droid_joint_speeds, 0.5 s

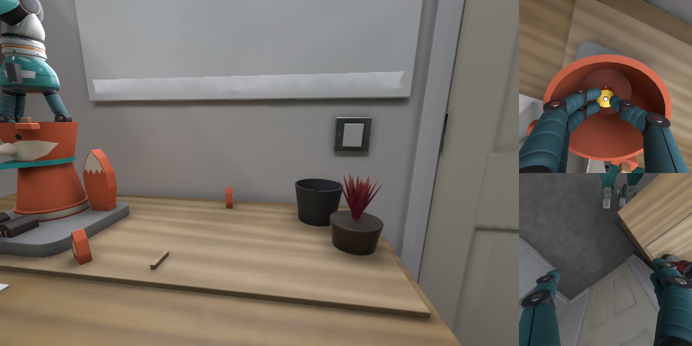R joints 127 58 -74 84 -58 111 152, 418 -135 407, 0 0 -100, 0 100 0, 126, tips 0 -75 146, 12 74 147, -12 74 147. L joints 102 128 -103 79 -75 89 -65, 200 716 184, -1 1 -100, 82 -57 -1, 11, tips 0 14 144, 12 -14 146, -12 -15 146. Torso joints 480. Base. Head 46 13. Camera 173 67 226, 68 70 -22, 72 -70 0

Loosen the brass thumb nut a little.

[0.00, 0.00, 0.00, 0.00, 0.00, 0.00, 0.00, 0.00, 0.000, 0.000, 0.000, 0.000, 0.000, 0.000, 0.000, 0.000, 0.000, 0.00, -0.01, 0.01, -0.01, 0.00, 0.01, 0.00, 0.81, 0.000, 0.020, 0.004, 0.000, -0.018, 0.005, 0.000, -0.016, 0.003, 0.000, 0.000, 0.000, 0.000, 0.00, 0.00]
